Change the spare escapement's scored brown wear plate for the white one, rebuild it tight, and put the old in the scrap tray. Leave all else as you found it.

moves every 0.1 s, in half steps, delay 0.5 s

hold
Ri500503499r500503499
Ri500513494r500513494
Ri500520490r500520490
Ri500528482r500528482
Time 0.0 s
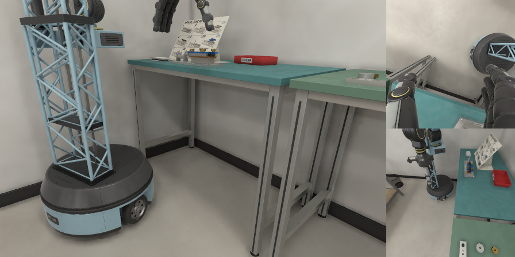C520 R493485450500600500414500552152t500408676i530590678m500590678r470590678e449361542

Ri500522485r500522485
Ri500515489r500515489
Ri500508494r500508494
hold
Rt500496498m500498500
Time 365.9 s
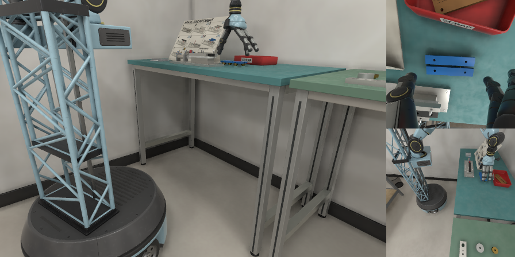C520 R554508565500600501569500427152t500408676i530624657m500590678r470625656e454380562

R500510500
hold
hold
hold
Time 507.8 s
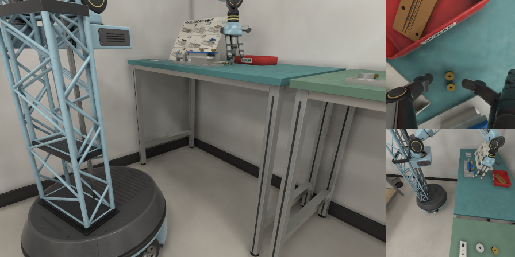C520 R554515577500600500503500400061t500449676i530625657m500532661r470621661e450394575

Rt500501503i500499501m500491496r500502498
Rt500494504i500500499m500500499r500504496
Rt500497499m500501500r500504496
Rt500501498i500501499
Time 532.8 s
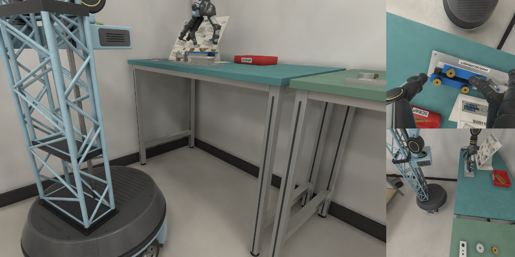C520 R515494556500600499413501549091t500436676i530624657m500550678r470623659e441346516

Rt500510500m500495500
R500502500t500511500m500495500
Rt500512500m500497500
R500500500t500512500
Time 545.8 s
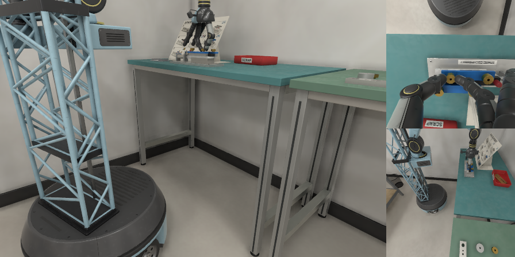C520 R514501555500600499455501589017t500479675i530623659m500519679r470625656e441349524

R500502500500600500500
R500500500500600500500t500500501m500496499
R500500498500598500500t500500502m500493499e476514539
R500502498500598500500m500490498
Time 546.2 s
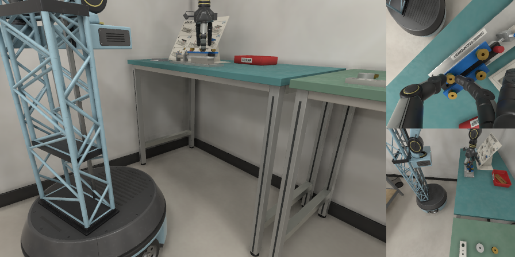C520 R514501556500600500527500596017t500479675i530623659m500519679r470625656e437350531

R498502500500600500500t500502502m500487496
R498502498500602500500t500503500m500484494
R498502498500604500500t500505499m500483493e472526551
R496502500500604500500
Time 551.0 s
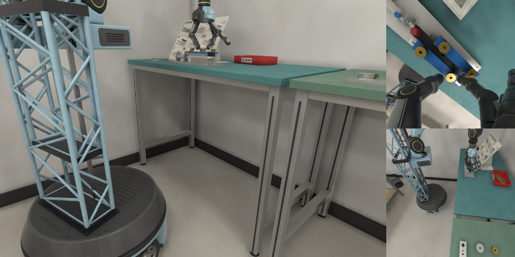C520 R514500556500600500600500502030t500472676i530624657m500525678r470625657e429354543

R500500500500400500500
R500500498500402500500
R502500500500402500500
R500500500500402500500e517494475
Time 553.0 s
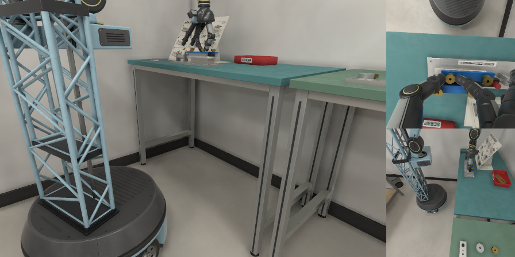C520 R514501555500600499437501578021t500476677i530626655m500520679r470626655e442348522

hold
hold
R500502500502540500500
R500502500502580500500
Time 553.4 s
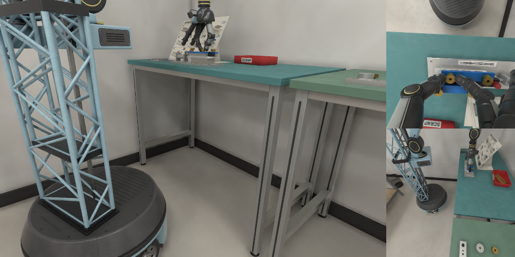C520 R514501555500600499437501578019t500478677i530626655m500520679r470626655e442348522

R500502500500598500500e481506535
R500502500500600500500t500501499m500495498
R500502500500600500500t500502499m500493497
R500502498500600500500t500503498m500490496
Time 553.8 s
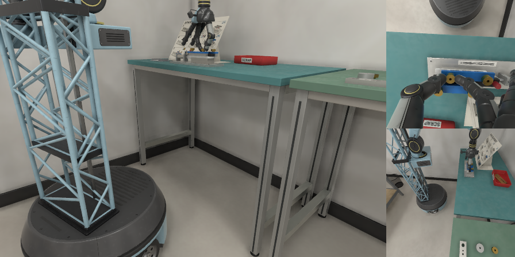C520 R514501555500600499437501578018t500478677i530626655m500519679r470626655e442348522

R500500498500600500500t500505498m500487495
R500500498500600500500t500506497m500484494e478512539
R500500498500598500500t500507498m500482493
R500500498500600500500
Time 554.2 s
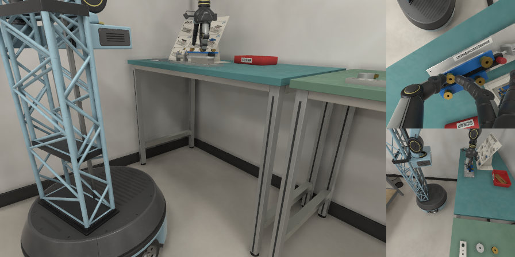C520 R514501556500600500496500600018t500478676i530626655m500519679r470626655e439349528

R498500498500602500500t500501500m500496499
R498500498500602500500t500502501m500494499e472520545
R498502498500602500500t500503500m500491498
R498502498500604500500t500505500m500488497
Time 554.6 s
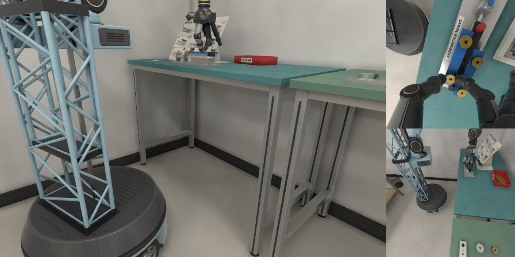C520 R514501556500600500563500577018t500478676i530626655m500520679r470626655e435351535

R498502498500602500500t500506499m500484495
R498502498500600500500m500482493e472532553
R498502498500600502500
R498502500500600502500
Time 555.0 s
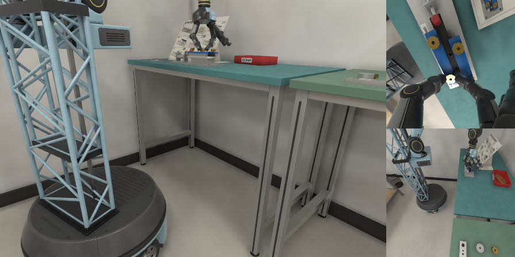C520 R514501556500600501599500515019t500478676i530626655m500520679r470626655e430354543

R498504500500598500500t500502498m500496498
R496504500498598500500t500503496m500494497e470544557
R496504500498600500500t500505495m500492496
R498502502500598500500t500506495m500489495
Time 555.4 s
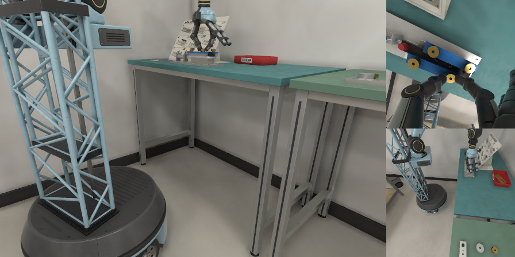C520 R514501556500600501583500444018t500478677i530626655m500519679r470626655e424359553

R498500500500596500500t500508496m500487495e478548549
R500500500500594500500t500509498m500485495
R500502502500594500500
R500502500500592500500t500502502m500497500e484550543
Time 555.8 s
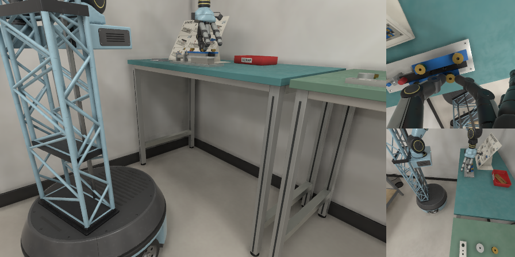C520 R514501555500600500515500401019t500477676i530626655m500519679r470626655e417370566

R498502500500592500500t500502503m500496500
R498502500500590500500t500503504m500494500
R498504498500586500500t500505503m500491499e491550536
R500506498500558502500t500508500m500489497
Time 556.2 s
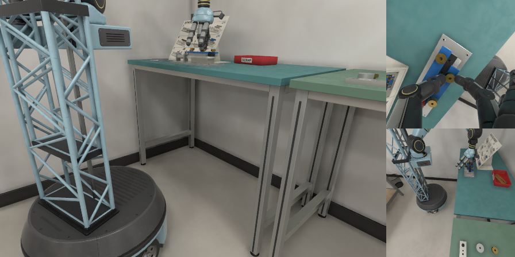C520 R514501556501600500448500415017t500478674i530626655m500519678r470626655e413379576

R500506500500524502500t500510496m500488495
R500504498
hold
Rt500502497m500499499
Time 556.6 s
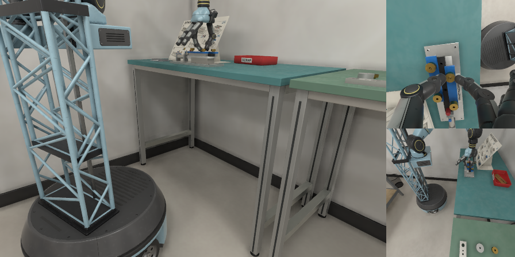C520 R514501556501600500409501458019t500477678i530626655m500519679r470626655e410386582

Rt500501500m500499500
Rt500500501m500500501
Rt500500501m500500501
R500500498500498500500m500501500
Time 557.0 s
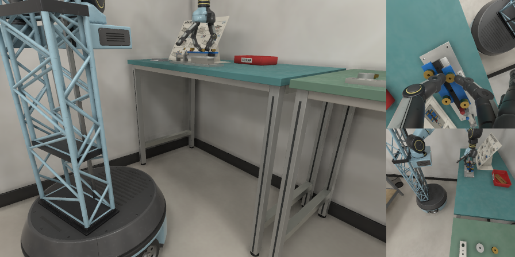C520 R514501556501600500401501483018t500477679i530626655m500518679r470626655e409391585

R500498500500488500500t500499500
R500496500500472500500t500498499m500503499
R500494500500446500500t500495498m500505499
R500494500500422500500t500494497i500499501m500507499r500499501e507460470
R500496500500408500500t500497498m500505499
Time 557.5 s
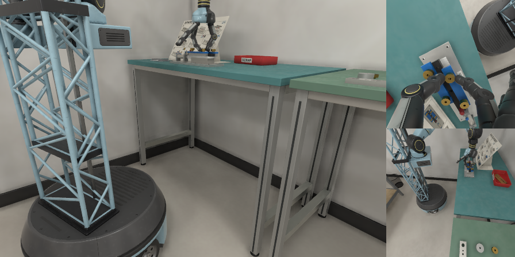C520 R514501556500600500402500482022t500475679i530626655m500519680r470626655e409391585

R500498500500406500500t500500499m500502500
R500498500500406500500i500499501r500499501e514452458
R500498498500406500500t500502500m500499500
R500498500500404500500
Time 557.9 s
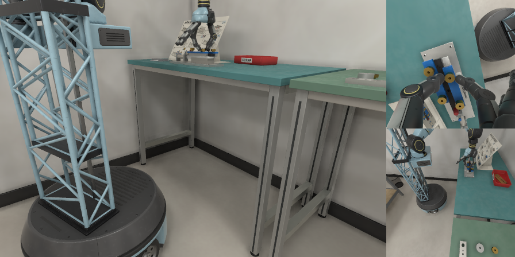C520 R514501556500600500410500456027t500472678i530626655m500523679r470626655e411385581

R500498500500404500500t500501499
R500498500500404500500e520458455
R500500500500402500500
R500500500500400500500
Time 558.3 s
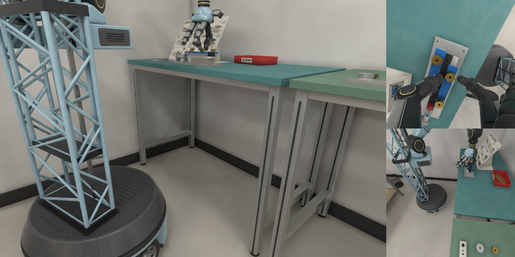C520 R514501556500600500459500409032t500471676i530625656m500526679r470625656e414375572

R502498498500400500500
R500498500500400500500e524468451
R500500500500400500500
R500500500500398500500
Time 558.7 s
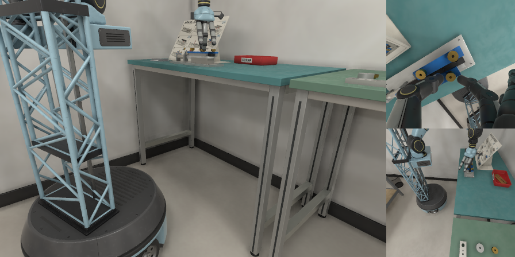C520 R514500556500600500528500404030t500472676i530625657m500526678r470625657e419365562

R500498498500398500500e526474453
R500498498500398500500
R500500500500400500500
R502500500500400500500
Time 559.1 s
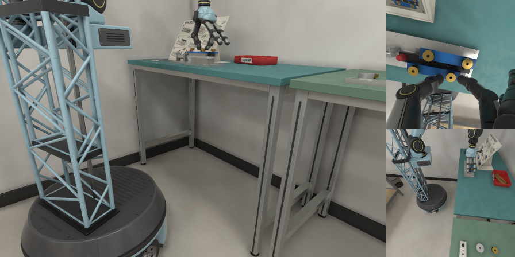C520 R514500556500600500585500448030t500472676i530625657m500526678r470625657e425358551

R500498500500400500500e521486463
R500498500500398500500
R500500500500398502500
R500500498500400502500
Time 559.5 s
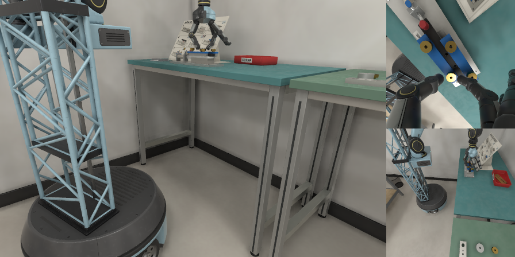C520 R514500556500600500599500510030t500472676i530625657m500525678r470625657e429354544

R500500500500400500500e517492469
R500500500500400500500
R500500500500402500500
R502502498500404500500
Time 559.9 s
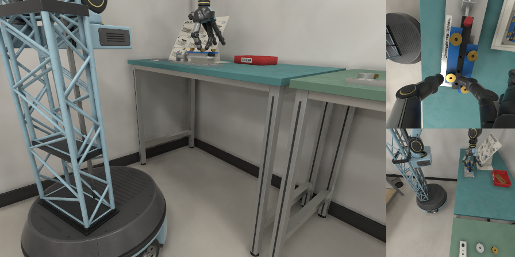C520 R514500556500600500567500575030t500472676i530625657m500525678r470625657e433351535

R500506498500404500500
R500508500500424500500
R500504500500462500500
hold
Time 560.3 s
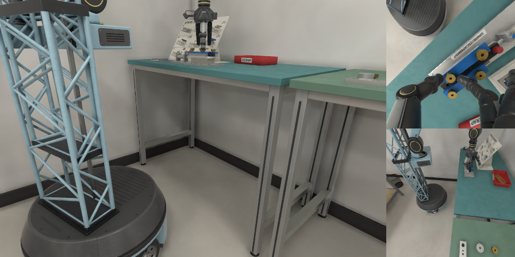C520 R514500556500600499499501600030t500472676i530625657m500525678r470625657e438349528

hold
hold
Rt500507501i500501499m500491500r500501499
R500500500
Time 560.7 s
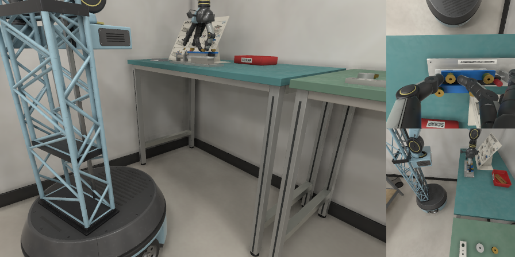C520 R514502555500600499438501579030t500472676i530625657m500525678r470625657e442348522

Rt500506500
Rt500505500i500501499m500493499
Rt500507498m500490497
Rt500509498m500486496
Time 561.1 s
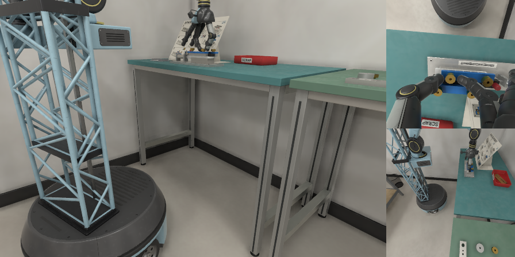C520 R514502555500600499435501576030t500472676i530625657m500525678r470625657e442348522

Rt500511496m500483494
Rt500513495m500481493
Rt500514495m500480492
Rt500516494
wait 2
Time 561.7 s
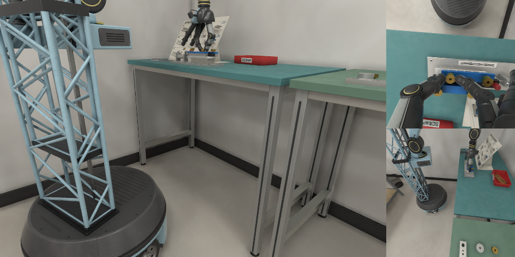C520 R514501555500600499435501576020t500477677i530626655m500520679r470625657e442348522

R500500502500540500500e491504518
R500502502500578500500
R500502502500596500500
R500502500502598500500
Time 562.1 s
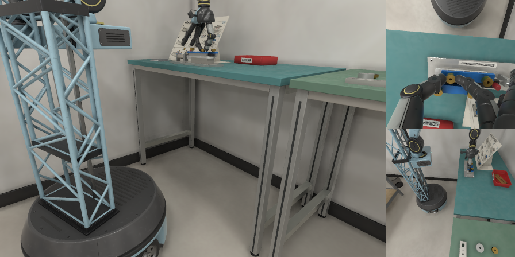C520 R514501555500600499435501576019t500478676i530626655m500520679r470625657e442348522

R500502500502600500500t500501500m500494498e479508535
R500500500500602500500m500491497
R500502500500604500500t500502499m500487495
R500502500500604500500m500483493
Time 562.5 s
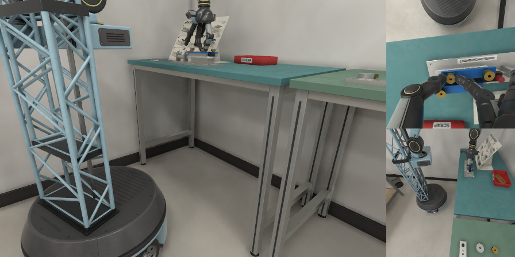C520 R514501555500600499458501591018t500479676i530626655m500520679r470625657e441349525

R500502498500602500500t500506497m500480492
R500502498500602500500t500507497m500480492
R498502498500602500500e474518545
R498500498500602500500
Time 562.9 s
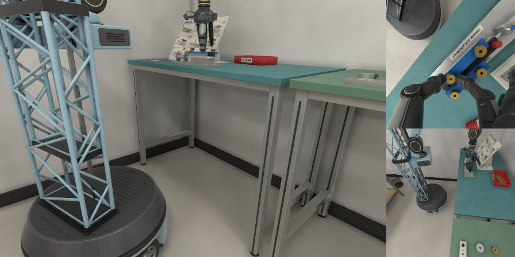C520 R514501556500600500528500596020t500478677i530626655m500521679r470625657e437350531

R498500498500602500500
R498500496500602500500
R496502498500602500500e470528553
R496502498500602500500t500503500m500497500
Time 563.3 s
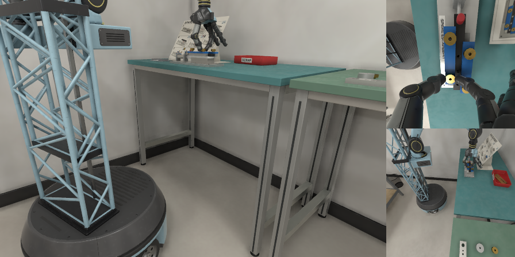C520 R514502556500600501586500551019t500477676i530626655m500519678r470625657e433353539

R496502498500602502500t500505500m500495499
R496502498500600502500t500507500m500492499
R498502500498598500500t500510499m500488497e470542557
R498502502498598500500t500511498m500485495
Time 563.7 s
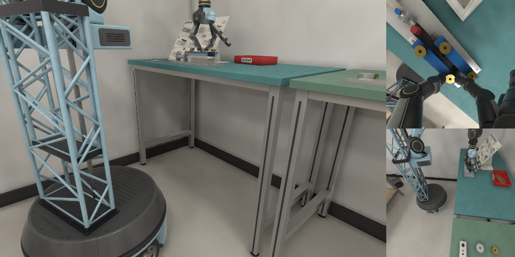C520 R515502556500600501598500479019t500477676i530626655m500519678r470625657e427357548

R500502502500598500500t500512496m500483493
R500502498500596500500e478546551
R500504498500592500500
R500504500500584500500t500501498m500496498
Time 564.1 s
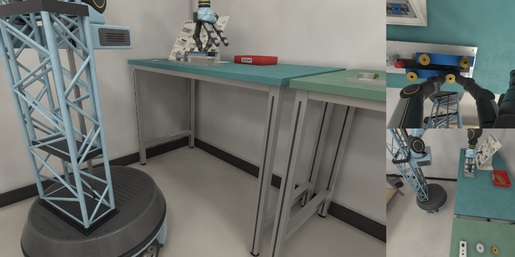C520 R514501555500600501557501418020t500477677i530626655m500520679r470625657e422363558

R500502498500576500500t500501497m500494497e484544539
R500502498498568500500t500502496m500491496
R498502502498560500500t500504496m500489495
R500502500500550500500t500506496m500487494
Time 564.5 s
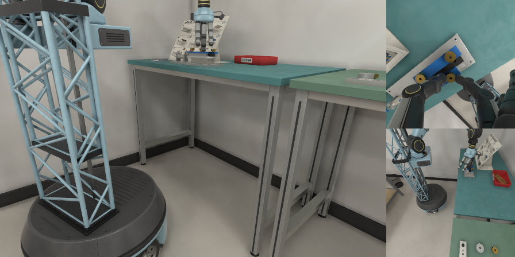C520 R514501556500600501490501400017t500479677i530626655m500519679r470625657e416372569

R500500500502540500500t500508498m500485494
R500500502500526500500
hold
R500500502500502502500
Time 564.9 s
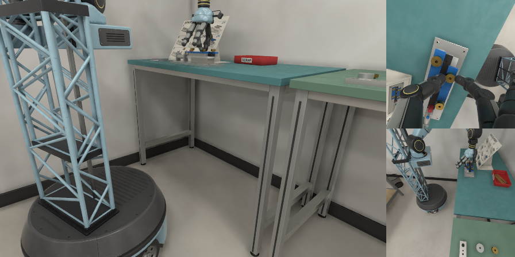C520 R514502556501600500438500422019t500477676i530626655m500519679r470625657e412381577

Rt500504502m500497501
Rt500505502m500495501
R498502500500512500500t500507502m500493500
R498504500500530500500t500508501m500489498e493524518
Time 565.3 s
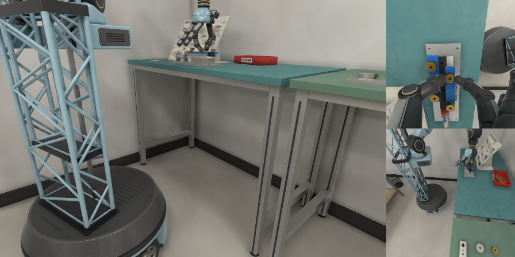C520 R514502556501600500418501443018t500477675i530626655m500518678r470625657e411385581

R498504500500544500500t500509499m500486495
R498506498500548500500t500510496m500484493
R498506496500538502500
R500506494
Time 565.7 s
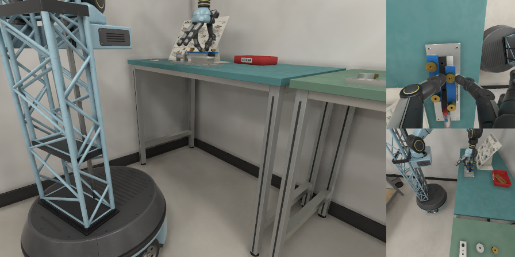C520 R514501556500600500417500444019t500478677i530626655m500520680r470625657e411385581

Rt500503496m500497498
Rt500503494m500496497
Rt500504493m500494496
Rt500503498m500497499r500501499
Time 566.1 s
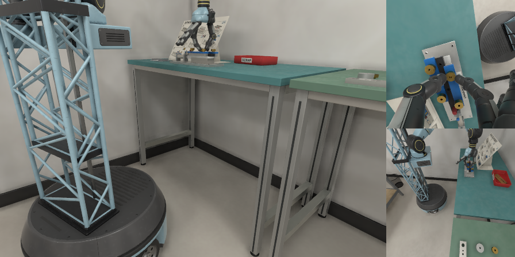C520 R514501557501600500404501471017t500478678i530626655m500518680r470625657e409390584

Rt500501503m500500501r500501500
Rt500500504r500501500
Rt500500503m500501501
Rt500500501
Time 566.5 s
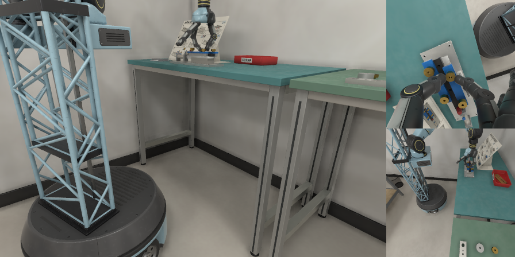C520 R514502557500600500403500475019t500477675i530626655m500519678r470625657e410390585

Rt500499500m500501500r500499501
Rt500496499m500505499
Rt500494498i500499501m500508499
Rt500493498m500507499
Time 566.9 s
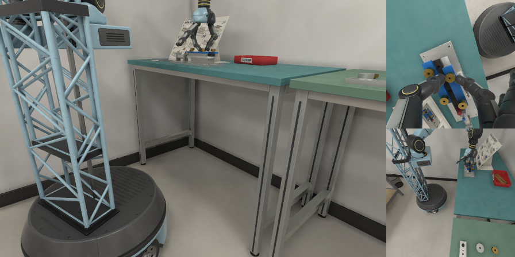C520 R514502556500600500403500476022t500475677i530626655m500520679r470625656e410390585

Rt500497499m500503500
Rt500499500i500499501
hold
hold
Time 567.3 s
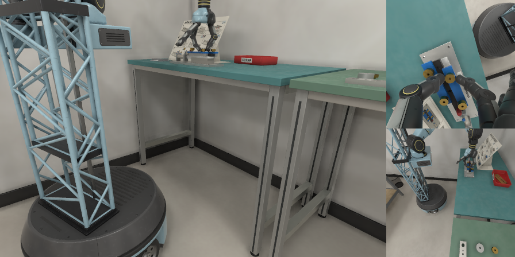C520 R514502556500600500403500476026t500473677i530626655m500523679r470625657e410390585

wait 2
Rt500500501
R500498500t500500501
R500496500t500501500
R500490500t500500499
R500478500
R498466502
R494460506500496500500
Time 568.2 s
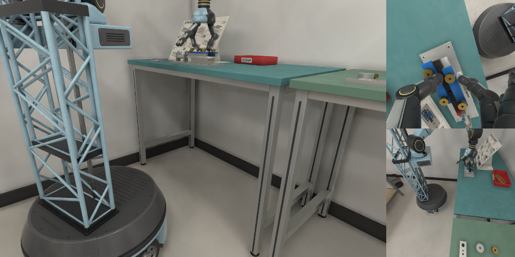C520 R514502556500600500403500476033t500471676i530625657m500527678r470625657e410390585

R494466508500472500500e483476485
R494478508500436500500e489462474
R494488508500412500500
R494490508500402500500
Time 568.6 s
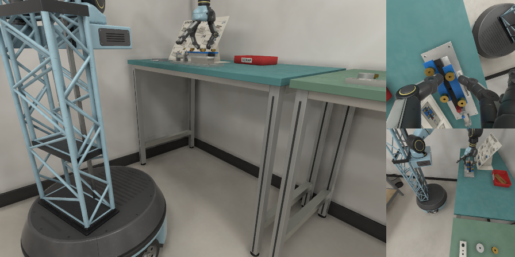C520 R514497556500600500403500476033t500471675i530625657m500527678r470625657e408388583

R494490508500400500500
R494492510498400500500e506448450
R492494510500400500500e506452452
R490496512500398500500
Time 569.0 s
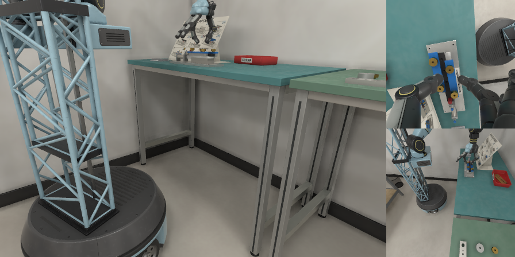C520 R513493558500600500415500448033t500471675i530625657m500527678r470625657e406384580

R490496512500398500500
R492498512500396500500
R492498512500396500500
R492498512500396500500e520462447
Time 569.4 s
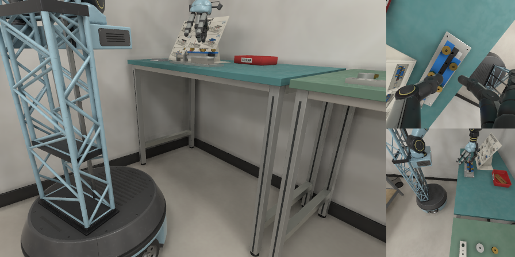C520 R511491559500600500471500404033t500471675i530625657m500527678r470625657e408371569

R492498512500396500500e520468451
R490500512500396500500e522470453
R492500510500396500500e522472453
R492500510500398500500e524476455
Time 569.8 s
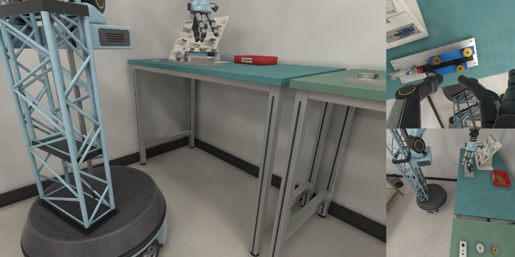C520 R509491562500600500545500411033t500471675i530625657m500527678r470625657e411361558

R492500512500398502500e524480457
R490498512500396502500e522482459
R492498510500396500500e519484463
R492498510500398500500e517486467
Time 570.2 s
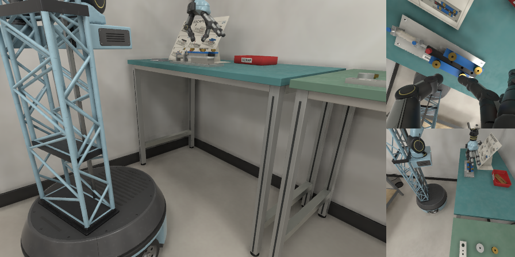C520 R507490564500600500597500476033t500471675i530625657m500527678r470625657e416352545

R492500512500400500500e519488471
R492500512500402500500e517490473
R490500512500402502500e517492475
R490500510500402502500e517494475
